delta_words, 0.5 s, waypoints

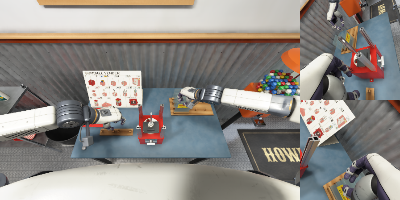R 192 594 387, -2 100 4, -52 -4 85, 11, tips 16 34 123, 23 60 125, 6 60 124, -10 41 64, -21 39 58. L -154 536 216, 0 100 0, -86 0 -50, 20, tips 15 -23 124, 15 -71 125, 6 -44 74, -10 -40 66, -21 -39 59. Base. Head 0 56. Camera 865, 0 83 56, 100 0 0

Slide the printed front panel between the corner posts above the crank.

R right 54 down 89 away 70 tipaway 1 cw 31 open 6t499496502i500503501m500503501r500500502l500500500 L right 0t500500500i500500500m500500500r500500500l501500500 B500500500 E500500
